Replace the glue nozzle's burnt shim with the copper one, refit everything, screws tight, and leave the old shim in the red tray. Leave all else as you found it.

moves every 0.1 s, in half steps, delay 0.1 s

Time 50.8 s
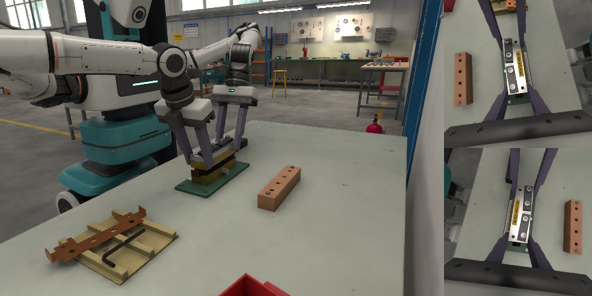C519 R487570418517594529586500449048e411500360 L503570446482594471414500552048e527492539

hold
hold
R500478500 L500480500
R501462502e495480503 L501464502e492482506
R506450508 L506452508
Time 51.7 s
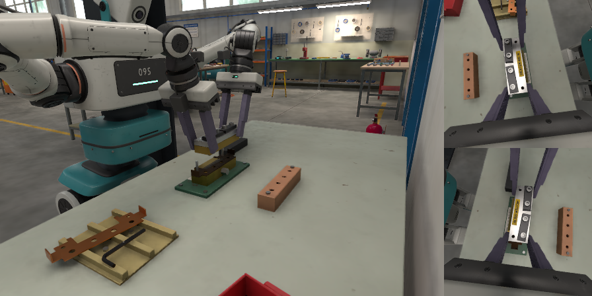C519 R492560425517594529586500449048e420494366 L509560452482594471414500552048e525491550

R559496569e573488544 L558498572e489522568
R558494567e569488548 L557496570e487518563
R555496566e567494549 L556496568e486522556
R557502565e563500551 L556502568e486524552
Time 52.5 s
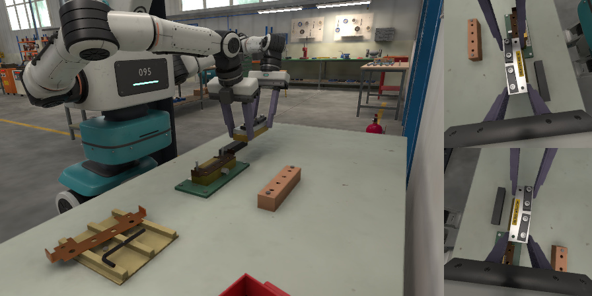C519 R517566454517594529586500449048e449495388 L534566482482594470414500552048e520503574

R521566523 L521566525e499526512
R510552511 L509554513e502518504
R504534503 L503536505e502508499
R499522498 L498522501
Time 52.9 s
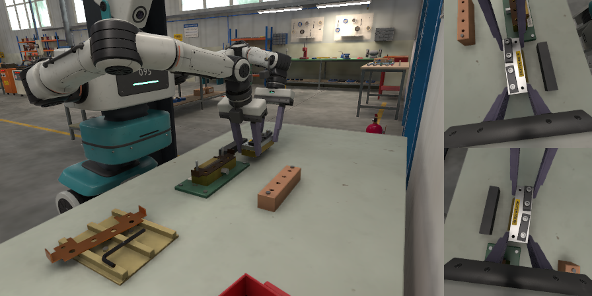C519 R521580459517594529586500449048e454501391 L538580487482594470414500551048e520508575

R497514499 L498514501502500499500
R497506499 L498506501
hold
hold
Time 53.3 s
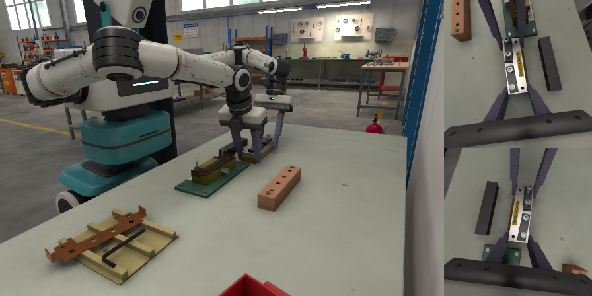C519 R521583459517594529586500449048e454503391 L538583487482594470414500551048e520508575

R499494498
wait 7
R498500501500500500512
hold
hold
hold
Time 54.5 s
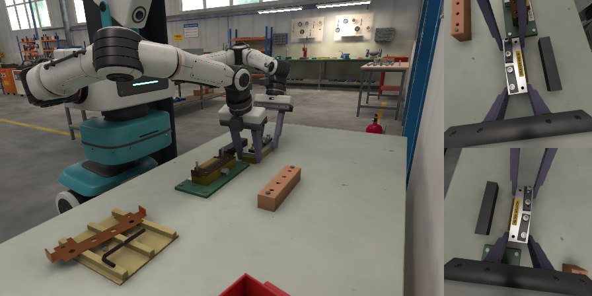C519 R521583459517594530586500449060e454503391 L538583487482594470414500551048e520508575

R499494498
R499472498
R497446499500502500500
R496432500498508501500
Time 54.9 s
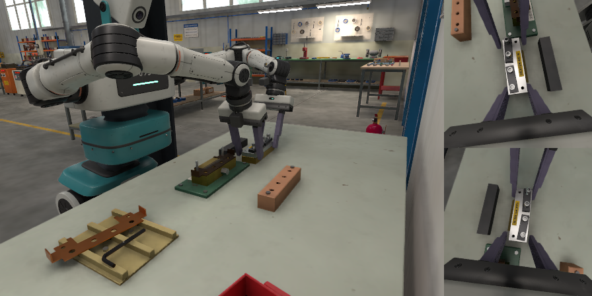C519 R521577459518594529586500448060e453500391 L538583487482594470414500551048e520508575

R495434498496516502500
R494456496497526504500
R490478494496534504500
R488492495496536504500 L500498500
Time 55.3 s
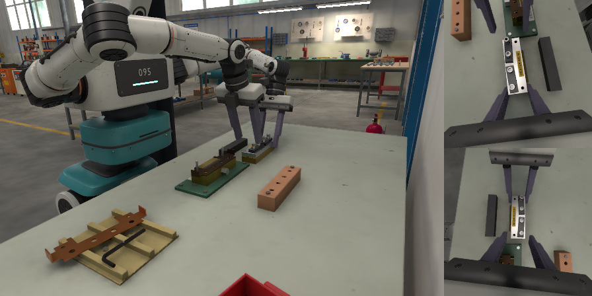C519 R520566458520595523574500433060e450491392 L538583487482594471414500551048e520508575

R490494494495534503500
R489496492496534502500
R488496495496536502500
R490498494496536502500e491464522
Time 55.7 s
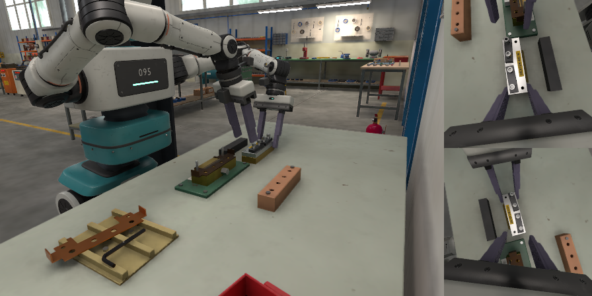C519 R517565456524596514553499415060e449484395 L538583487482594471414500551048e520508575

R490500494497536499500e491466522
R490498494497536499500e492470520
R488498495497534499500
R488498495498534496500
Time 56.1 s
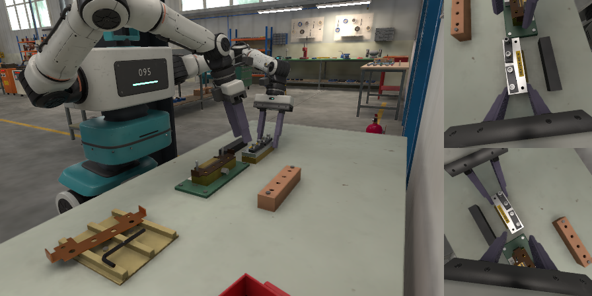C519 R515565455527596505528497404060e447477400 L538583487482594471414500551048e520508575

R488498495498536496500
R489498492498536496500
R489498492499536494500
R490498494499534494500
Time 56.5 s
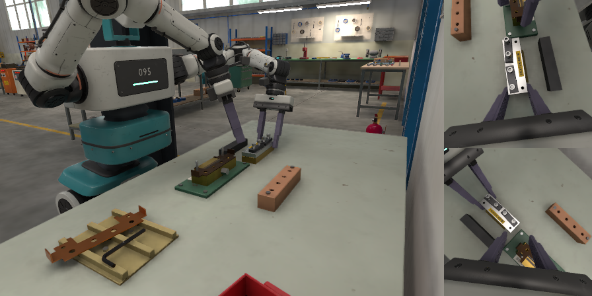C519 R513565454531595496501495400060e445471405 L538583487482594471414500551048e520508575

R490498494499534494500
R488498495499536494500
R488498495500536491500
R489498492500534491500
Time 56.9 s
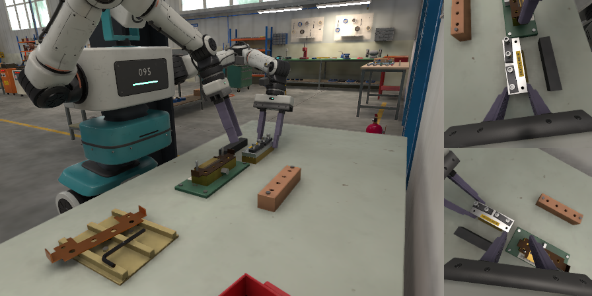C519 R510564452534593487474496404060e443466412 L538583487482594471414500551048e520508575

R489498492500534491500
R488496495501534488500e487476540
R489498496501530488500e486478538
R494498496501518493500
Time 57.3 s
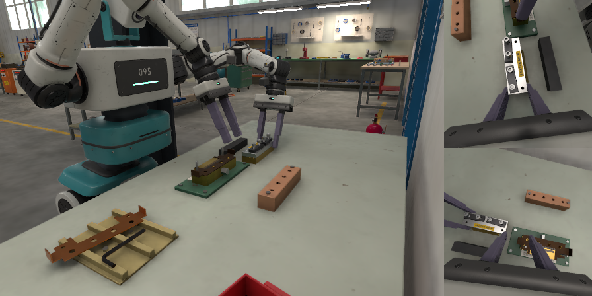C519 R508564451537590478451500413060e440461420 L538583487482594471414500551048e520508575

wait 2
R500500500500500500460
R500500500500500500460
R500500500500500500460
hold
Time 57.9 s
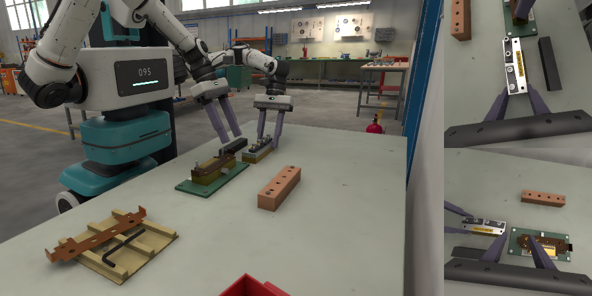C519 R508564451538590478448500414060e440461420 L538583487483594471414500551048e520508575

R500500500500500500460
R500500500500498500481
hold
hold
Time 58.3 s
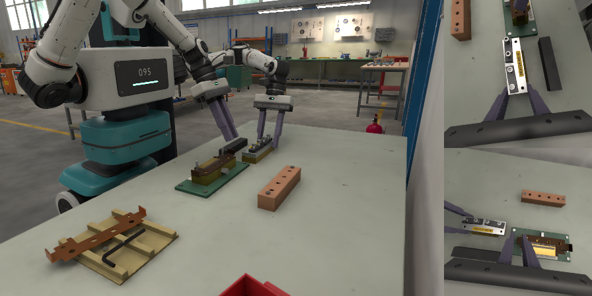C519 R508564451538590478449500414011e440461420 L538583487483594471414500551048e520508575

hold
R500512500
R500530500
R498540501
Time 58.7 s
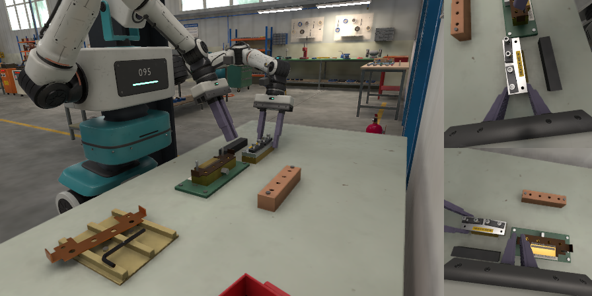C519 R508566451538590478449500414011e441462421 L538583487482594471414500551048e520508575

R498542501
R500530500e518518500
hold
R500500500500500500500
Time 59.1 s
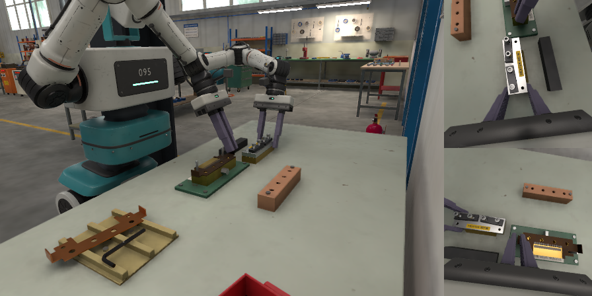C519 R508574451538590478449500414011e444465422 L538583487483594471414500551048e520508575

hold
R500500500500500500489
hold
hold
hold
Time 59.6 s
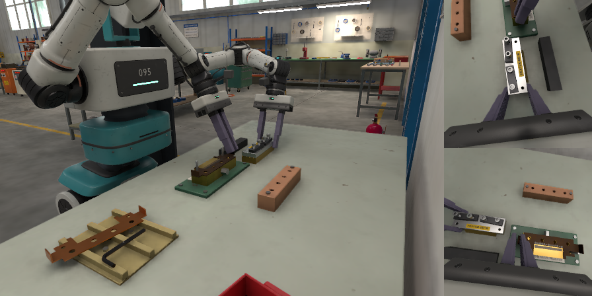C519 R508573451538590478449500414007e444465422 L538583487483594471414500551048e520508575

hold
R500492500
R498480501
R500470500
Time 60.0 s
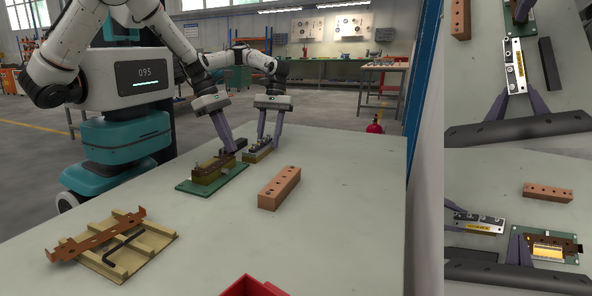C519 R508572451538590478449500414001e443464421 L538583487483594471414500551048e520508575

R500468500
R499462498
R499452494
R502456468499502503500
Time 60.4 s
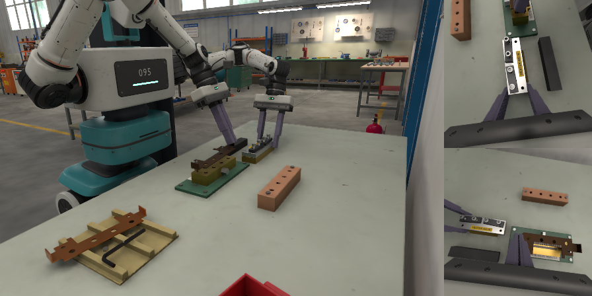C519 R508565451538590478449500414001e440462418 L538583487483594471414500551048e520508575

R503468429499504503500
R501484403500506500500
R501496394500506500500
R503502394498506501500
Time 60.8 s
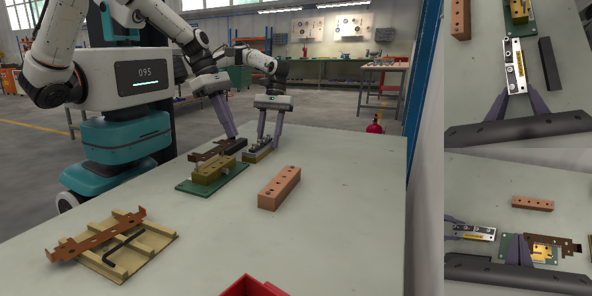C519 R508559434537590477446501416001e433462404 L538583487482594471414500551048e520508575

R503502394498506501500
R501502394498506501500e470510448
R501502394500506500500e470516448
R504500395500506500500e471538429
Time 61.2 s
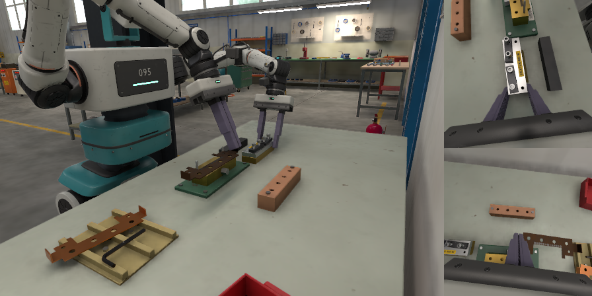C519 R509559411535590476443500418001e426465391 L538583487482594471414500551048e520508575

R503500394498506501500e473554419
R503502394497506499500e472558427
R501502394497506499500e471550441
R501500394498506501500
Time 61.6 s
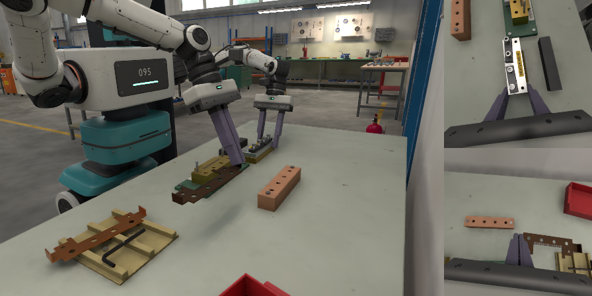C519 R510560387534590474439500421001e420477375 L538583487483594471414500551048e520508575

R503500394498506501500e477540462
R503502394499506498500e480544465
R503502394499506498500
R504500395498506501500
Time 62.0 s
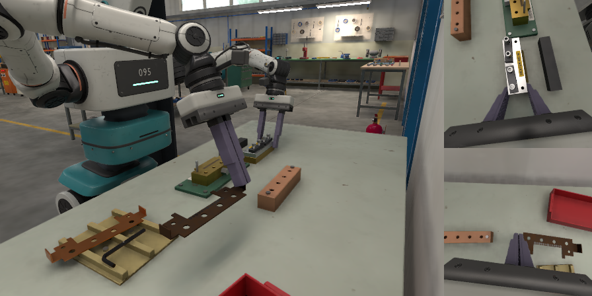C519 R510561363533590473436500423001e415486367 L538583487482594471414500551048e520508575

R502500396498506501500
R501500394499506498500
R503500394497506499500
R504502395498506501500
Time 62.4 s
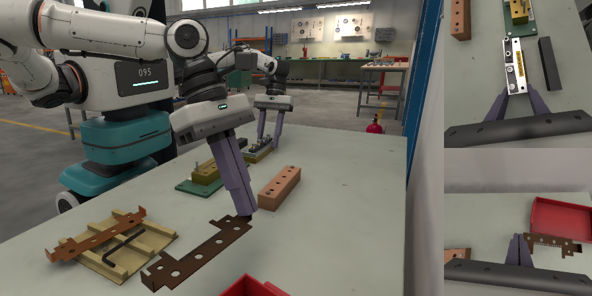C519 R511561339532590471432500426001e416492365 L538583487483594471414500551048e520508575

R504500395497506499500
R504504395497506499500
R503510398497506499500
R504524422
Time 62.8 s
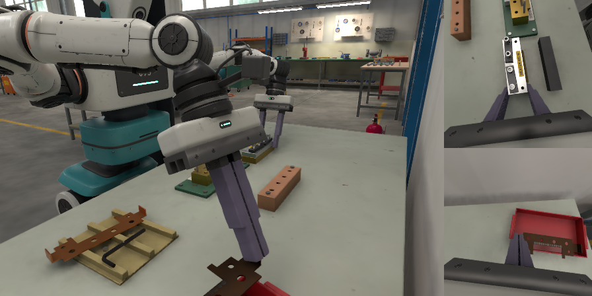C519 R512562316530590470429500429001e423500365 L538583487483594471414500551048e520508575

R504540458497502499500
R504534485497502499500
R500514496
hold
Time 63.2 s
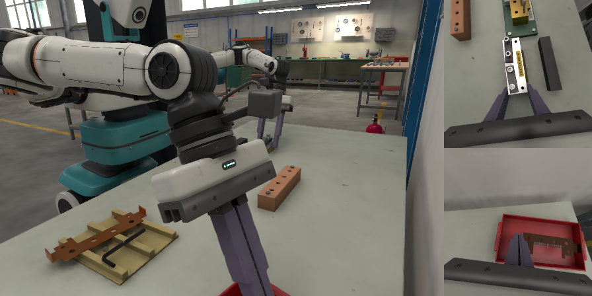C519 R512569308530590469428500430001e426505365 L538583487483594471414500551048e520508575

hold
R501500502
R496506511500496500500
R491512518500494500500
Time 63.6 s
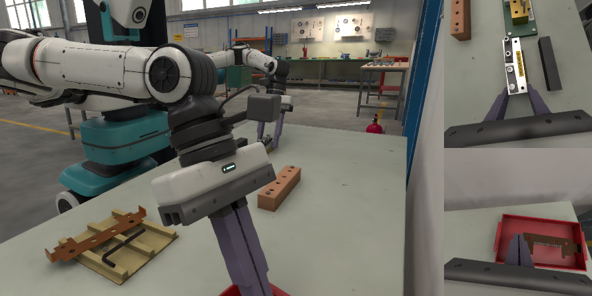C519 R512569308531590469428500430001e425504365 L538583487483594471414500551048e520508575

R493520513498496501500
R498528505
R499530503501498502500
R498528501
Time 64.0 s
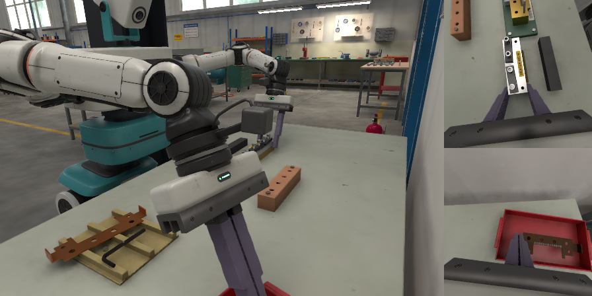C519 R511575310531590469430500428001e423506363 L538583487483594471414500551048e520508575

R500528500500500500500
R500528500e503506501
R500520500e505502502
R500512500
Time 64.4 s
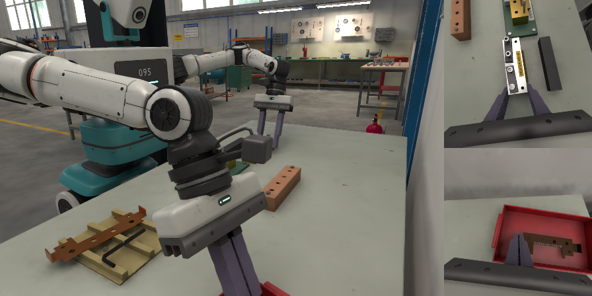C519 R511581310531590470431500428001e423508363 L538583487483594471414500551048e520508575

hold
hold
hold
R500500500500500500510
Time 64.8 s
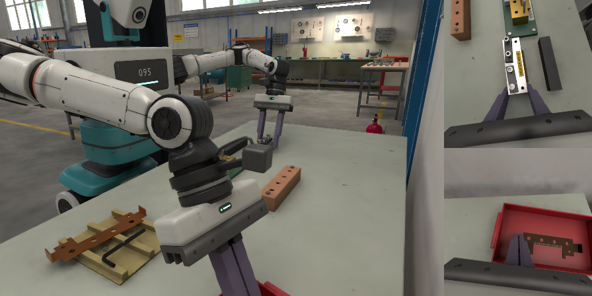C519 R511582310531590470431500428001e423508363 L538583487483594471414500551048e520508575

hold
hold
R500500500
hold
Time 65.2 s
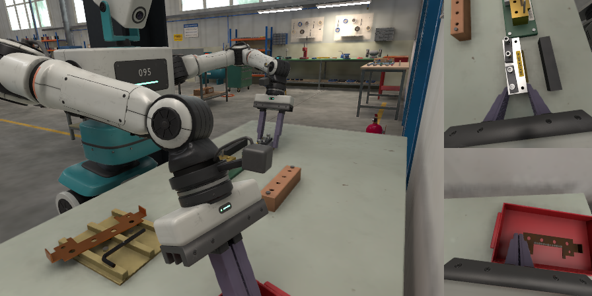C519 R511582310531590470431500428009e423508363 L538583487483594471414500551048e520508575

hold
R500486500
R500458500
R495432507
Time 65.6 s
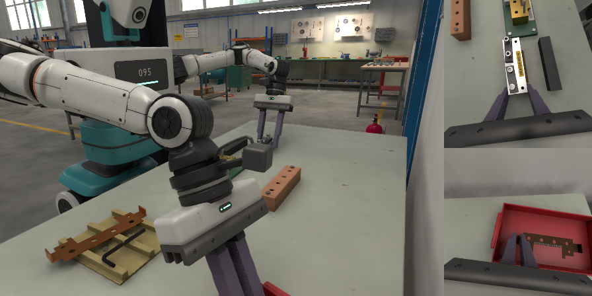C519 R511580310531590470431500428011e423506363 L538583487482594471414500551048e520508575

R485420519504500503500
R469436540505500506500
R451470567509498509500
R436496583511498513500
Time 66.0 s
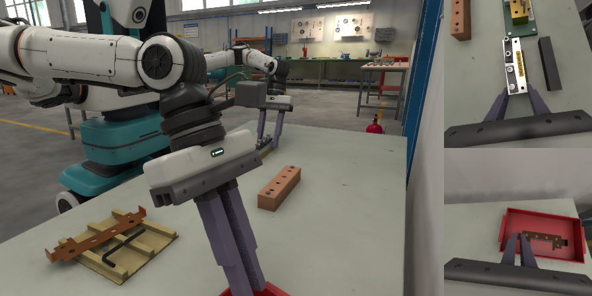C519 R506565317529592472431499428011e415498362 L538583487483594471414500551048e520508575

R434504587512498514500e445472494
R435506589513498513500
R433506589513498513500
R433506589513498513500e453508490
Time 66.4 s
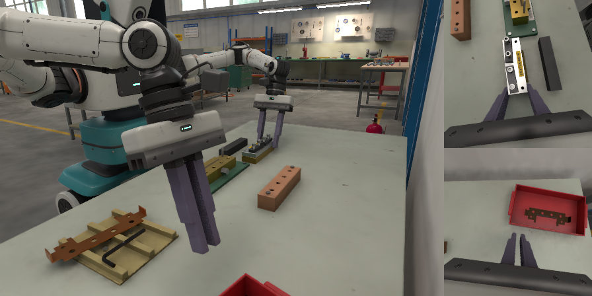C519 R492565336520596480432499427011e403493361 L538583487483594471414500551048e520508575

R435506589513500513500
R435506589513500513500
R435504589513498513500
R435504589513498513500
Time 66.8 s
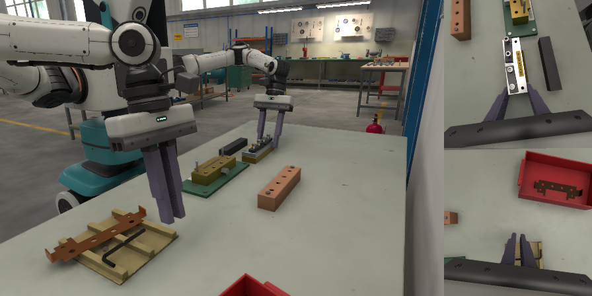C519 R477566356512599488433499426011e394494359 L538583487483594471414500551048e520508575

R435506589513498513500e471496501
R437510585513498512500
R443520578513498512500
R459530556509498509500
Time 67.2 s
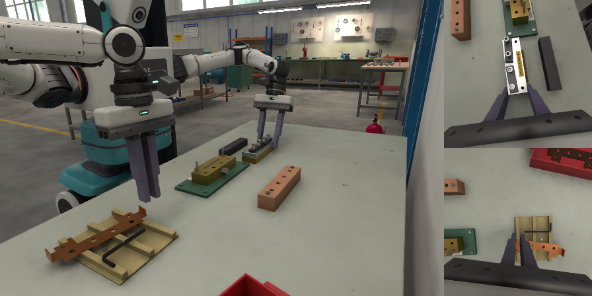C519 R463568374503600497434500425011e388495359 L538583487483594471414500551048e520508575

R480538528504500504500
R494532510
R497516504
hold
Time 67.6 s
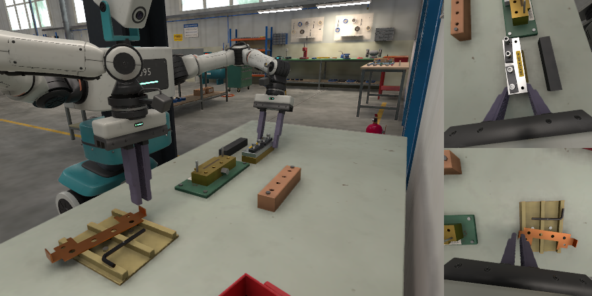C519 R459574380500600499434500425011e388497359 L538583487483594471414500551048e520508575

hold
hold
R501512497501500502500
R501522497
R499524498
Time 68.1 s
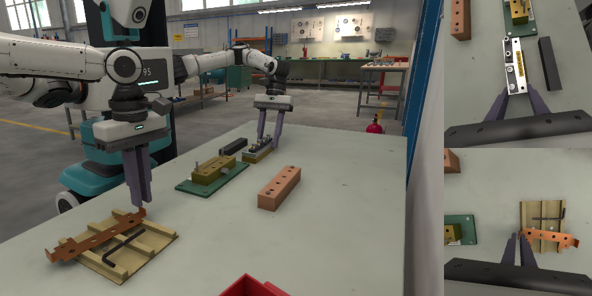C519 R459576380499600500434500425011e389498358 L538583487483594471414500551048e520508575

R499522498
R499514498
hold
hold
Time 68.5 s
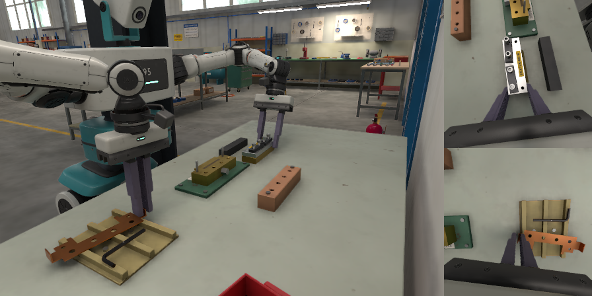C519 R459580380499600500434500425011e389499358 L538583487483594471414500551048e520508575

hold
R500500500500500500489
hold
hold
hold
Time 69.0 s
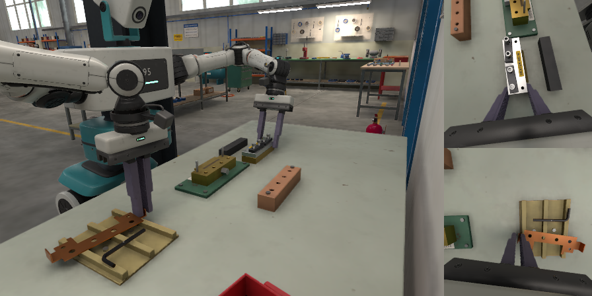C519 R459580380499600500434500425011e389499358 L538583487483594471414500551048e520508575

hold
hold
R500484500
R500456500e494482505
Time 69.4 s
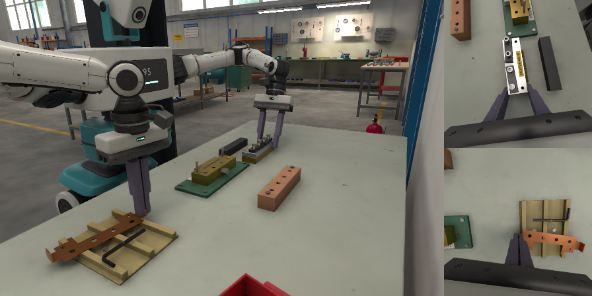C519 R459580380499600500434500425001e389499358 L538583487483594471414500551048e520508575

R504430504e496470509
R511414517e508464512
R525426537500498500500e530460514
R543458564500494500500e558458518
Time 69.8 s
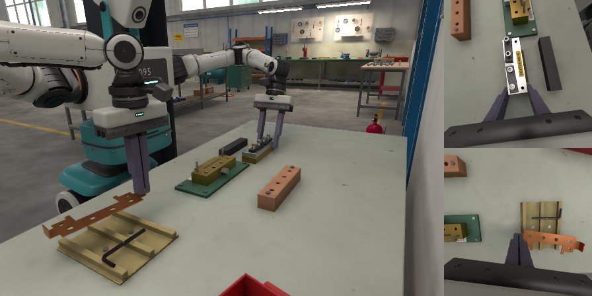C519 R461564382500600500434500425001e391491361 L538583487483594471414500551048e520508575

R555486582500494500500e581460524
R557498588500494500500
R556500586500494500500
R556502586500494500500
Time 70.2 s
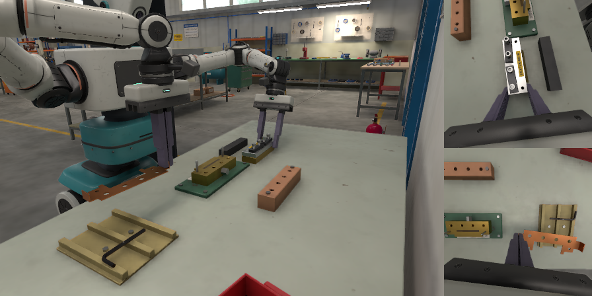C519 R473561400500600500438500422001e409484367 L538583487483594471414500551048e520508575

R557502588500494500500
R557502588500494500500e583482550
R559502587502494499500e580486556
R558500585502494499500
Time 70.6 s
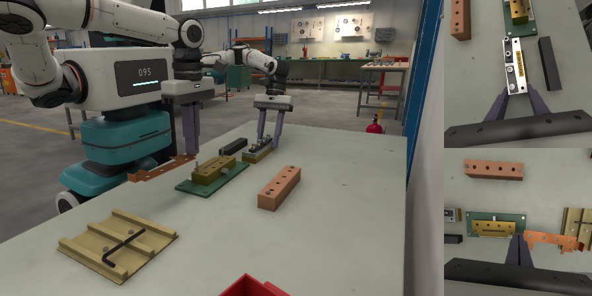C519 R486561420499600500442499419001e429480378 L538583487483594471414500551048e520508575

R556500586499492498500
R556502586499492498500
R555500584501494497500
R553500579502496499500
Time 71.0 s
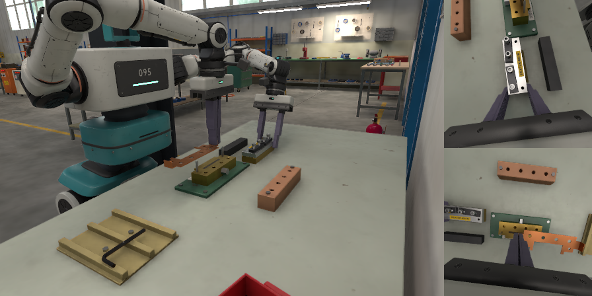C519 R498562439499600500446500416001e444481393 L538583487483594471414500551048e520508575

R542506562500496500500
R526518538
R513518518499498498500
R504510504
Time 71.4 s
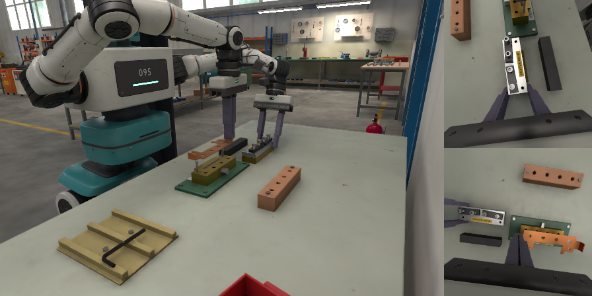C519 R506564451499600500448500414001e452484402 L538583487483594471414500551048e520508575

R500502500
hold
hold
R499500498
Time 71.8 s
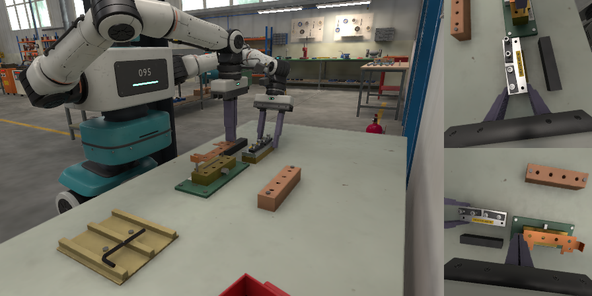C519 R507565452500600500449500414001e452484402 L538583487483594471414500551048e520508575

R499504498
R499508498
R499508498
R499510498
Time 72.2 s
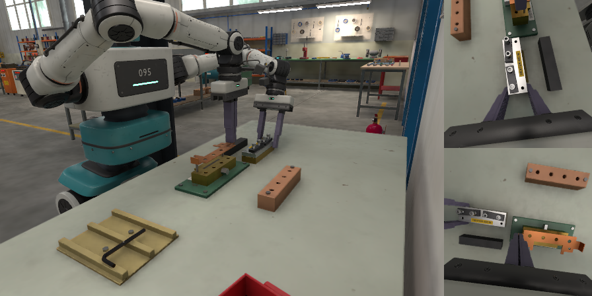C519 R507567451500600500449500414001e452485401 L538583487483594471414500551048e520508575

R498510501
R498510501
R500510500
R500510500
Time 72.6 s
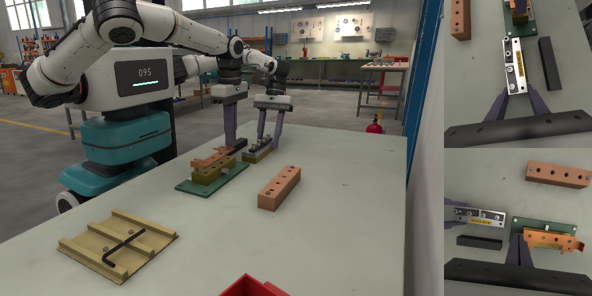C519 R506569451500600500449500414001e453486401 L538583487483594471414500551048e520508575

R500510500
R499510498
R499510498
R500510500
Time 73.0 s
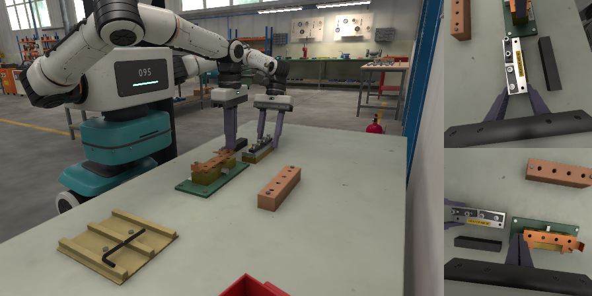C519 R506572451500600500449500414001e453487401 L538583487483594471414500551048e520508575

R500510500
R500510500
R498510501
R498510501
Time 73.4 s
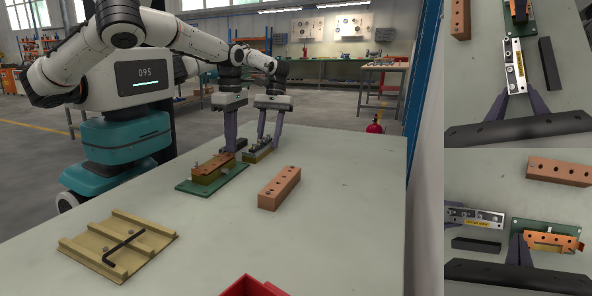C519 R506574451500600500449500414001e454488401 L538583487483594471414500551048e520508575

hold
hold
R500500500500500500519
hold
hold
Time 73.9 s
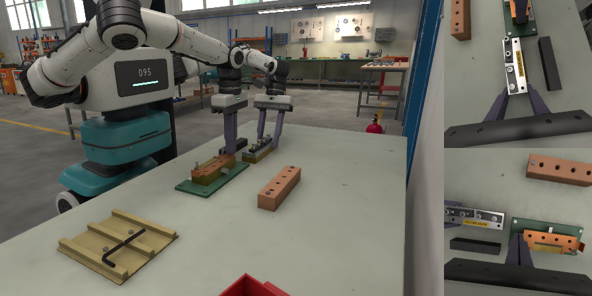C519 R506575452500600500449500414001e454488401 L538583487483594471414500551048e520508575

hold
hold
R499480498
R500452500
